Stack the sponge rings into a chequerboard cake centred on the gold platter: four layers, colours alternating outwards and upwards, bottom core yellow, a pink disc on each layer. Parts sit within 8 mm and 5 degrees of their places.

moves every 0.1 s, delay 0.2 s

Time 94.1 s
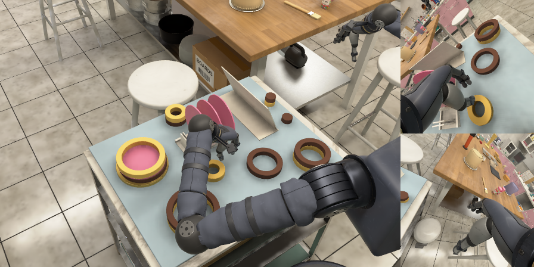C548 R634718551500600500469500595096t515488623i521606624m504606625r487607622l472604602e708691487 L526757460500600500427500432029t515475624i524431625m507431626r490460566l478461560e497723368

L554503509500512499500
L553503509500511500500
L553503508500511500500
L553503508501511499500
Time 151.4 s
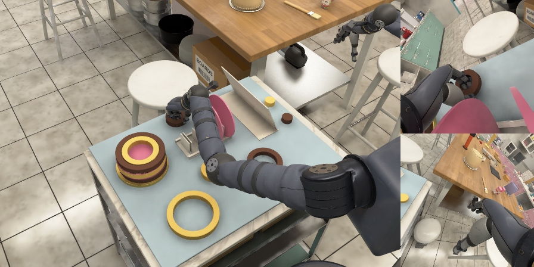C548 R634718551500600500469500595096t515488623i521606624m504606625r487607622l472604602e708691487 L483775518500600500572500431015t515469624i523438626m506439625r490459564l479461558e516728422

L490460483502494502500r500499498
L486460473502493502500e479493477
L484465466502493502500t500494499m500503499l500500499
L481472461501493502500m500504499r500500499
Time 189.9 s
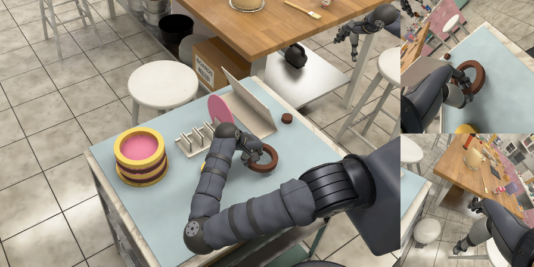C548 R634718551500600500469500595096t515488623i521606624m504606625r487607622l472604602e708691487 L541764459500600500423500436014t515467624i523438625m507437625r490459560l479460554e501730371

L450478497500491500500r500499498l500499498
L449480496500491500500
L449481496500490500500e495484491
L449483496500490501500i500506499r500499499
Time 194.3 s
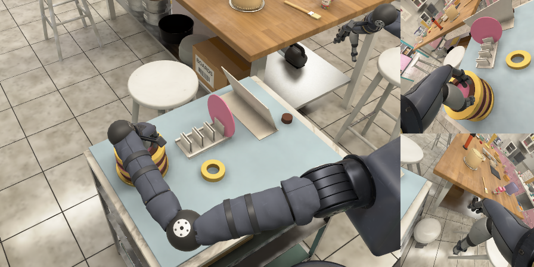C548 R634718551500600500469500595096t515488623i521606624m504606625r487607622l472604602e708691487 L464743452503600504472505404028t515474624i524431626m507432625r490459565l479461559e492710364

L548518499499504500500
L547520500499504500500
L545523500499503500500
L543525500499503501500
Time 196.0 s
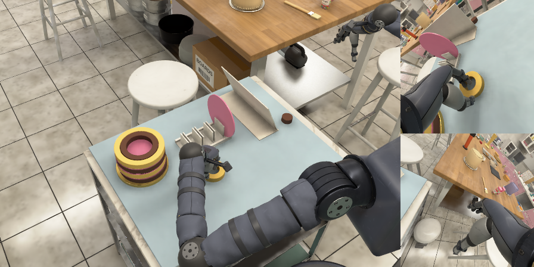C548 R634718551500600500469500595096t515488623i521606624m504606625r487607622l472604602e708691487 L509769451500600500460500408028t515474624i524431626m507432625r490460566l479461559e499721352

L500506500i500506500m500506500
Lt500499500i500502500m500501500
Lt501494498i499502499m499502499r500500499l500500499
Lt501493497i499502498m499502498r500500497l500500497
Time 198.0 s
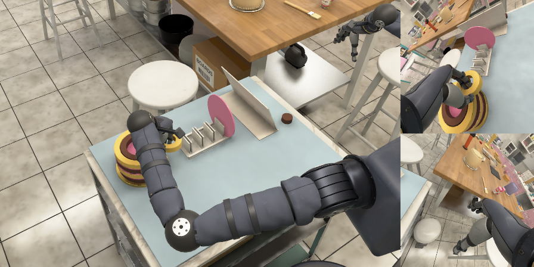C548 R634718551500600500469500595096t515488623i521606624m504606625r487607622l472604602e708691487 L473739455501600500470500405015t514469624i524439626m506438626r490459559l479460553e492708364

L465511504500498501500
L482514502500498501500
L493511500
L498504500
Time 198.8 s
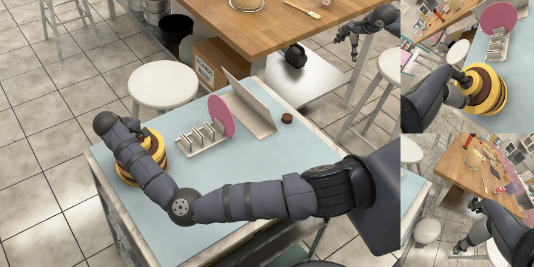C548 R634718551500600500469500595096t515488623i521606624m504606625r487607622l472604602e708691487 L448743458500600500476500403015t514469624i524439626m506438626r490459559l479460553e492711380

L499503503499500489500
L499503504500500490500
L500506502500500494500
L500507500
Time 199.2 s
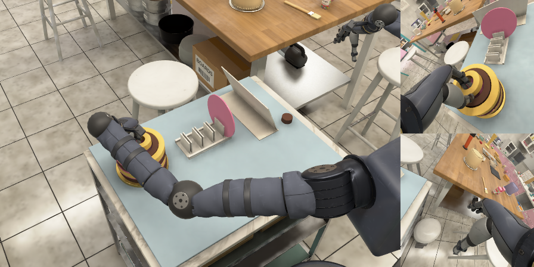C548 R634718551500600500469500595096t515488623i521606624m504606625r487607622l472604602e708691487 L448743459509600499476502403015t514469624i524439626m506438626r490459559l479460553e492710386

L499505500500499501500
L497502500500499503500
L498503500501500506500
L502506499503500509500t501496499
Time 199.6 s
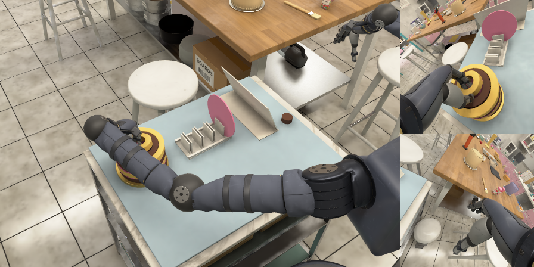C548 R634718551500600500469500595096t515488623i521606624m504606625r487607622l472604602e708691487 L448746460516599500477503403015t514469624i524439626m506438626r490459559l479460553e493710390

L504505498503500509500t500499500i500501500m500501500
L502503497502500506500t500501500i500499500m500499500
Lt500502500i500497500m500497500
L501500501500500501500t500503500i500496500m500496500
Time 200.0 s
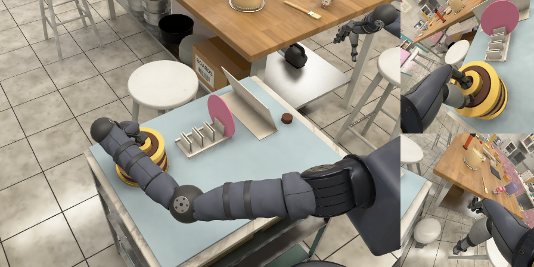C548 R634718551500600500469500595096t515488623i521606624m504606625r487607622l472604602e708691487 L448748459505600502477503403016t514469624i524439626m506438626r490459559l479460553e493713382

L501500501t500504500i500495500m500496500
Lt500504500i500494500m500495500r500500502l500500502
Lt501503500r500500503
Lr500500504
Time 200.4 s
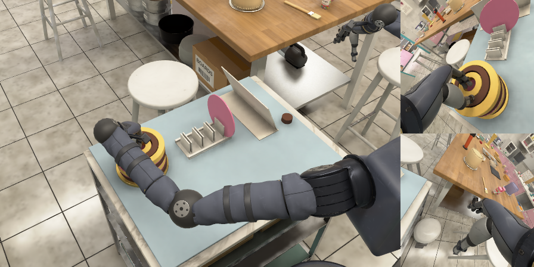C548 R634718551500600500469500595096t515488623i521606624m504606625r487607622l472604602e708691487 L448749459502600503477503403023t514472624i524435626m506434626r490459559l479460553e493713380

Ll500500502
Lr500500502
Lr500500502l500500502e501505505
Lr500500502e504510508
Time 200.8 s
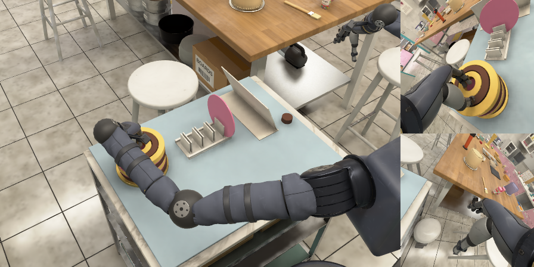C548 R634718551500600500469500595096t515488623i521606624m504606625r487607622l472604602e708691487 L448749459502600503477503403029t515475624i524431626m506431626r490459563l478460556e493713380

Ll500500502e505512509
Lr500501501
Lr500501501
Ll501501501
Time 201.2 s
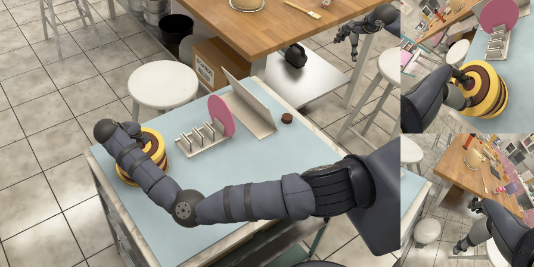C548 R634718551500600500469500595096t515488623i521606624m504606625r487607622l472604602e708691487 L448749459502600503477503403030t515475624i524431626m506431626r490459565l478460558e494717383

hold
hold
L504493497
L510486493
L523480488
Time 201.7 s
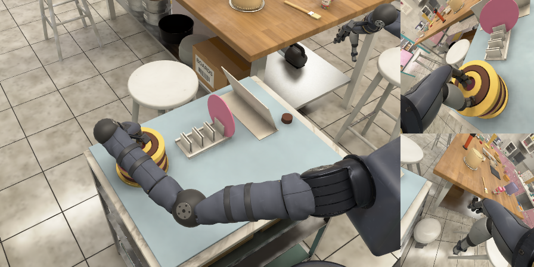C548 R634718551500600500469500595096t515488623i521606624m504606625r487607622l472604602e708691487 L448749459502600503477503403030t515475624i524431626m506431626r490460566l479461559e494717383

L535476485t500503500i500497499m500497499
L544477486t500511500i500489499m500489499e503503466
L549479490t500511500e505505472
L552484495e505506479
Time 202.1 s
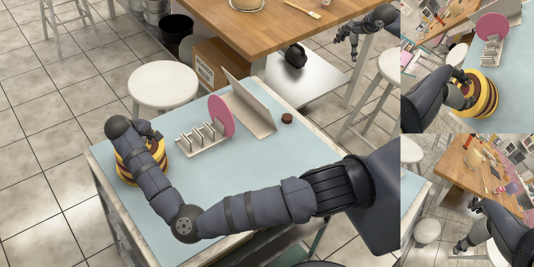C548 R634718551500600500469500595096t515488623i521606624m504606625r487607622l472604602e708691487 L459739454501600503477503403033t515477624i524429625m506429625r490460566l479461559e494717372

L553487499499501499500e505508486
L554490502
L554492506
L554495509
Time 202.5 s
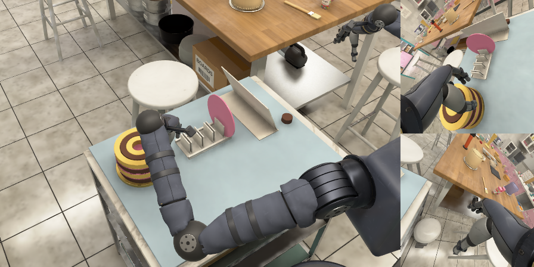C548 R634718551500600500469500595096t515488623i521606624m504606625r487607622l472604602e708691487 L482733452501600502476503403052t515486624i524420625m507420625r490460566l479461559e496720362

L553497511500500500500
L553499513
L552501515
L551503517
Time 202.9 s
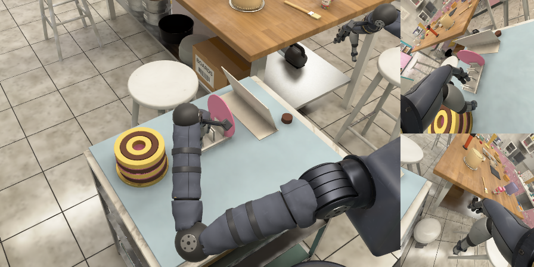C548 R634718551500600500469500595096t515488623i521606624m504606625r487607622l472604602e708691487 L502731455501600502476502403052t515487624i524420625m507420625r490460566l479461559e497722363

L551504519e503511532
L550505520e507515538
L550506521e511518542
L549507523500500500500e514518545
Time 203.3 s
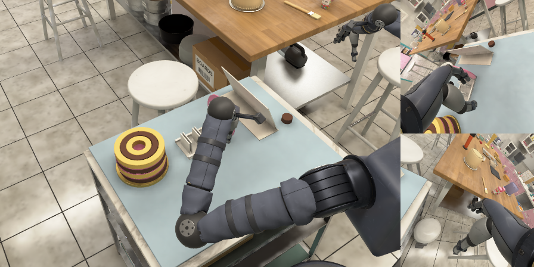C548 R634718551500600500469500595096t515488623i521606624m504606625r487607622l472604602e708691487 L528732463501600502476502403052t515487624i524420625m506420625r490460566l479461559e497724373

L548509524e519518547
L546510525
L545511526
L544513528500500500500
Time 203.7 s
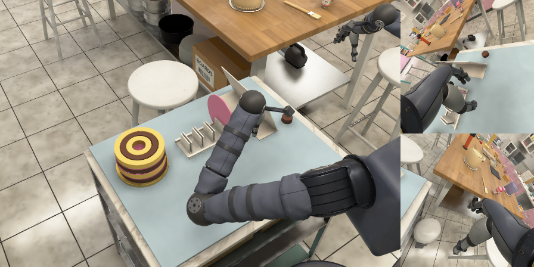C548 R634718551500600500469500595096t515488623i521606624m504606625r487607622l472604602e708691487 L549736473501600501476502403052t515487624i524420625m506420625r490460566l479461559e503731392

L543515530
L541517531500500500500
L538519533500500500500
L534521535
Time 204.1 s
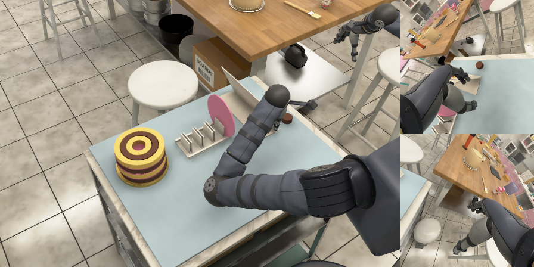C548 R634718551500600500469500595096t515488623i521606624m504606625r487607622l472604602e708691487 L568742485501600501476501403052t515487624i524420625m506420625r490460566l479461559e515737410

L530523537
L524526539
L518529541500500500500
L510532541
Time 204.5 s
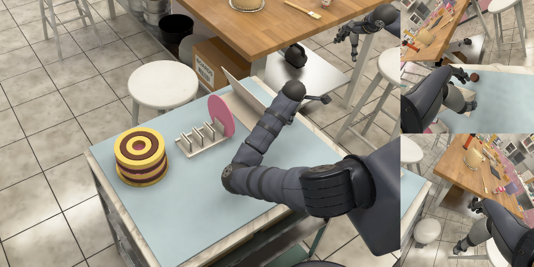C548 R634718551500600500469500595096t515488623i521606624m504606625r487607622l472604602e708691487 L581750499500600500476500403052t515487624i524420625m506420625r490460566l479461559e528740423

L503532539
L497525530
L495517519
L495509509501499500500
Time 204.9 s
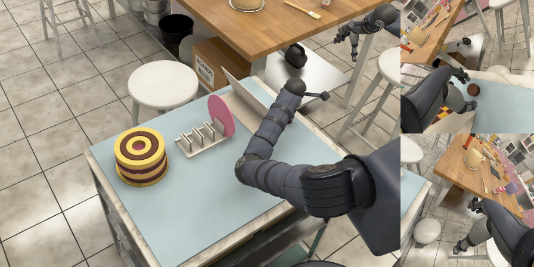C548 R634718551500600500469500595096t515488623i521606624m504606625r487607622l472604602e708691487 L587764518500600499476499403052t515487624i524420625m506420625r490460566l479461559e538740430

L497503503
hold
hold
L499507500
L499513501t500495500i500504500m500504500
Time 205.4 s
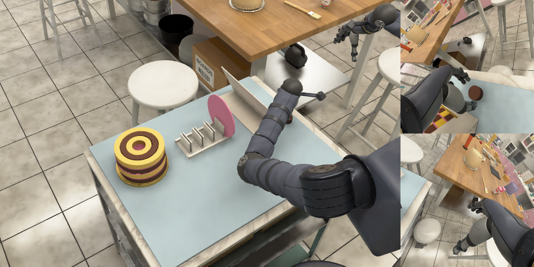C548 R634718551500600500469500595096t515488623i521606624m504606625r487607622l472604602e708691487 L586767522500600500476500403052t515487624i524420625m506420625r490460566l479461559e540740432

L499516501t500494500i500505500
L500514500m500504500
L500510500t500496500i500504500m500504500
L500505500t500496500i500504500m500504500
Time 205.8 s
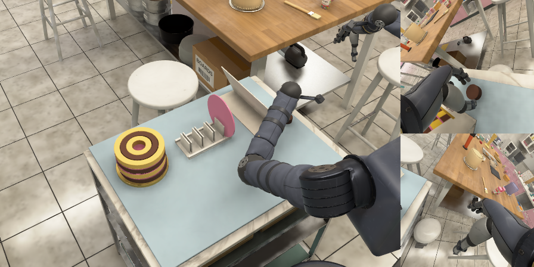C548 R634718551500600500469500595096t515488623i521606624m504606625r487607622l472604602e708691487 L586771522500600500477500403048t515485625i524422625m506422625r490460566l479461559e541741431

Lt500496500i500504500m500504500
L500501499t500501500i500499501m500504501
Lt500499499i499500500m500500501
Lt500495499i500502500m500501500r500500498l500500499
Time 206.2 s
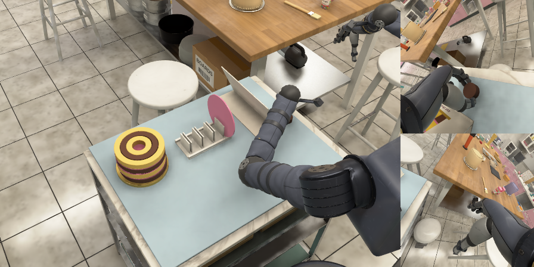C548 R634718551500600500469500595096t515488623i521606624m504606625r487607622l472604602e708691487 L586775522500600500477500403038t515480625i524427625m506427625r490460566l479461559e541742430

L500499500m500500499r500500497l500500497
L500491497m500502499
L501481493r500500497l501500497
L502471483i499503499r500499498l501499498
L501464473r500499498
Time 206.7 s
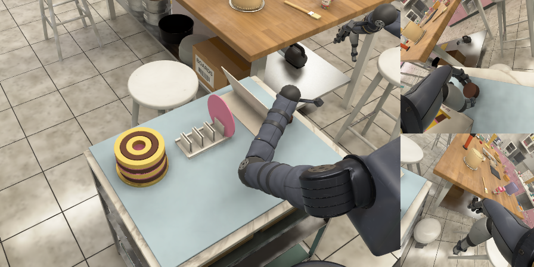C548 R634718551500600500469500595096t515488623i521606624m504606625r487607622l472604602e708691487 L586775522500600500477500403037t515479624i524427626m506427625r490460564l478461557e541742430

L496461467
L490461464499501500500
L483464463
L478468462
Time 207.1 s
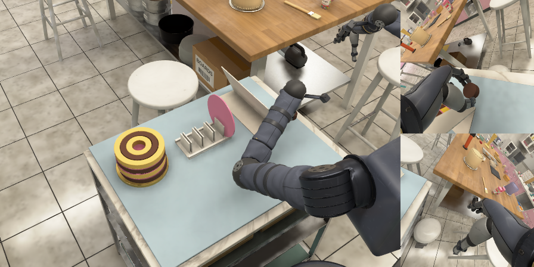C548 R634718551500600500469500595096t515488623i521606624m504606625r487607622l472604602e708691487 L586761513500600501477501403036t515479624i523427625m506428625r490459561l479460555e535741427

L472472462
L467476463499501500500e468491476
L463480465
L459484467
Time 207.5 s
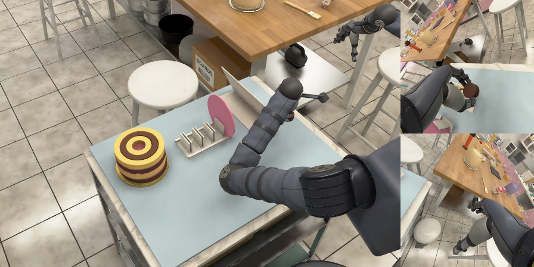C548 R634718551500600500469500595096t515488623i521606624m504606625r487607622l472604602e708691487 L576745495500600501476501403036t515478624i523428625m506428625r490459561l479460555e525739420

L457487469
L455490470499501500500
L453492472
L452494473
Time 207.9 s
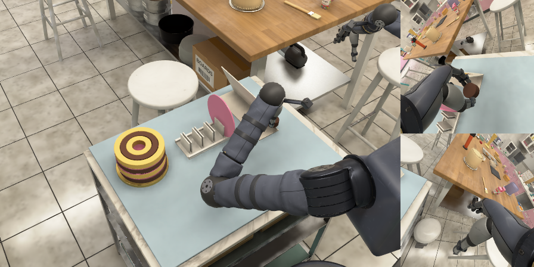C548 R634718551500600500469500595096t515488623i521606624m504606625r487607622l472604602e708691487 L559738481500600500475500403036t515478624i523428625m506428625r490459561l479460555e511735407

L452496475
L451498477
L450500478e489484454
L449501480e493486459
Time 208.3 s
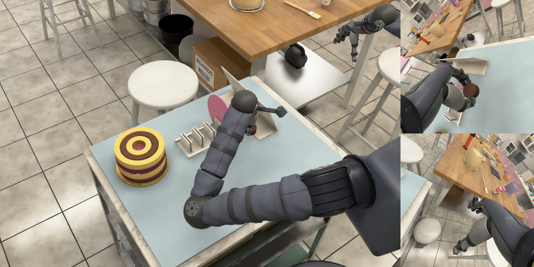C548 R634718551500600500469500595096t515488623i521606624m504606625r487607622l472604602e708691487 L538735469500600500474500403035t515478624i523428625m506428625r490459561l479460555e500729386

L449502482
L449503483
L448504485500499500500
L448505486
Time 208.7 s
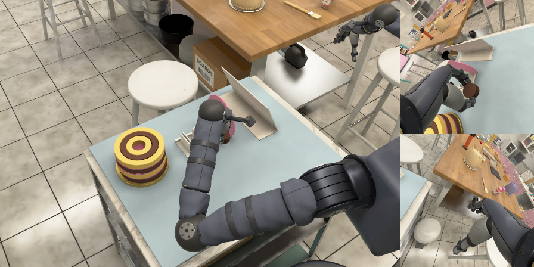C548 R634718551500600500469500595096t515488623i521606624m504606625r487607622l472604602e708691487 L519735462500600500474500403035t515478624i523428625m506428625r490459561l479460555e496722368

L447506489
L447507491
L447507495
L447507498500499501500
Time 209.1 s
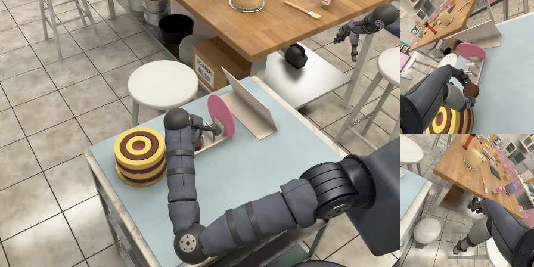C548 R634718551500600500469500595096t515488623i521606624m504606625r487607622l472604602e708691487 L493737455501600500475501403035t515478624i523428625m506428625r490459561l479460555e496720360

L447507503
L448507509
L451506518
L457505525
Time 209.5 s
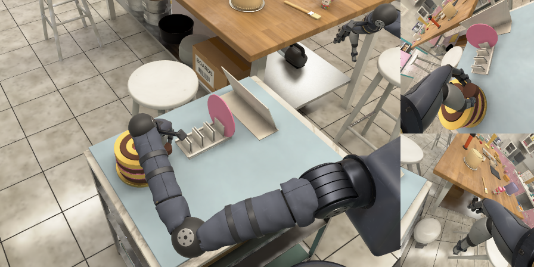C548 R634718551500600500469500595096t515488623i521606624m504606625r487607622l472604602e708691487 L473740454501600500476501403035t515478624i523428625m506428625r490459561l479460555e495717365

L470503524
L483501519
L493499511
hold
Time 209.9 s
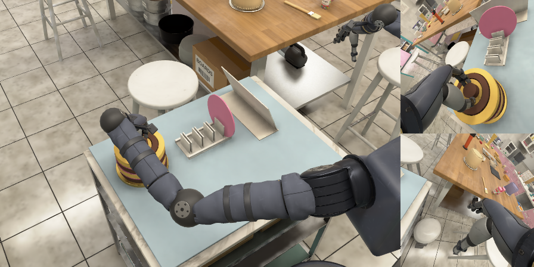C548 R634718551500600500469500595096t515488623i521606624m504606625r487607622l472604602e708691487 L452743463501600500476501403035t515478624i523428625m506428625r490459561l479460555e493715384

hold
hold
L501505501501499508500
L502509501502499515500
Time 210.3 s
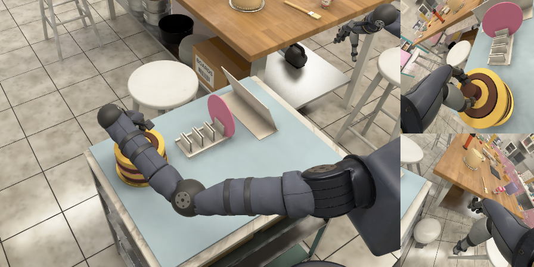C548 R634718551500600500469500595096t515488623i521606624m504606625r487607622l472604602e708691487 L450743465500600500476500403035t515478624i523428625m506428625r490459561l479460555e494714388

L502508499502500511500
L501505499
L501504500
L503503501499500498500
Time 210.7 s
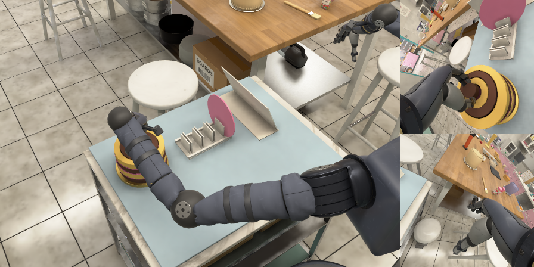C548 R634718551500600500469500595096t515488623i521606624m504606625r487607622l472604602e708691487 L450745466487599502477499403035t515478624i523428625m506428625r490459561l479460555e494717382

L501503500498500494500
L498504500498500490500t501497500i500501500
L496505501498500491500t500499500m500501500
L497504502499500494500t500501500i500499500m500499500
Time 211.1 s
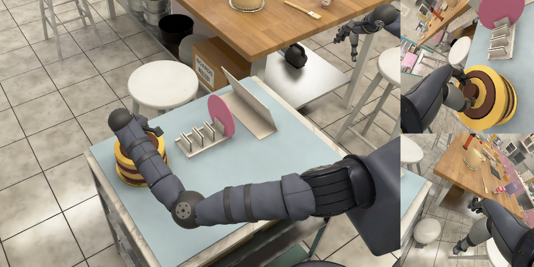C548 R634718551500600500469500595096t515488623i521606624m504606625r487607622l472604602e708691487 L450747466490599501477499403035t515478624i523428625m506428625r490459561l479460555e494717383

Lt500502500i500498500m500498500
L500500500500500499500t500504500i500496500m500496500
Lt500505500i500495500m500495500
Lt500506500i500495500m500494500r500500502l500500502
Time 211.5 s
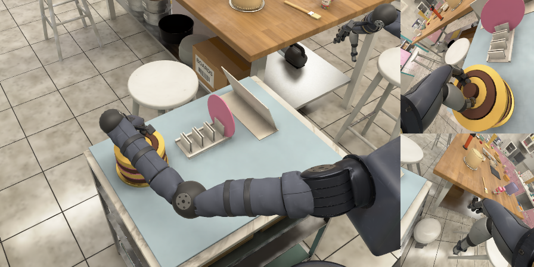C548 R634718551500600500469500595096t515488623i521606624m504606625r487607622l472604602e708691487 L450749466499600500476499403038t515479624i523427625m506427625r490459561l479460555e494716388

Lr500501503
Lt500503500m500497500
Li500499500m500498500r500500502l500500502
L502496501500501500500m500498500r500500502
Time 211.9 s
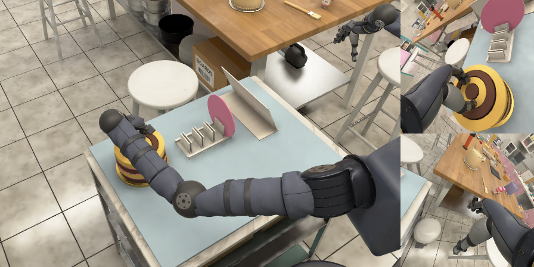C548 R634718551500600500469500595096t515488623i521606624m504606625r487607622l472604602e708691487 L450749466500600499476499403049t515485624i523421625m507421625r490459563l479460556e494716389

L506491502500502501500t500498500i500501500m499500500l500501502
L518487507501505502500t500490500i500509500m500510500
L533485512502510502500t500488500i500512500m500512500
L543486516502513502500t500488500i500511500m500512500
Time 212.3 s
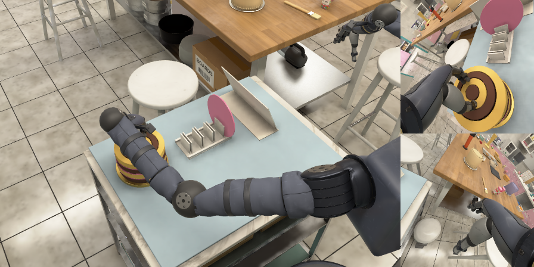C548 R634718551500600500469500595096t515488623i521606624m504606625r487607622l472604602e708691487 L450748466500600500475499403052t515486624i523420625m507419625r490460565l479460558e494715389

L547487517502513502500t500490500i500510500m500510500
L547488518502513503500t500497499i500501500m500502499
L547489519502513503500t500499500i500502500m500503500
L547490520502513502500t500499500m500501500
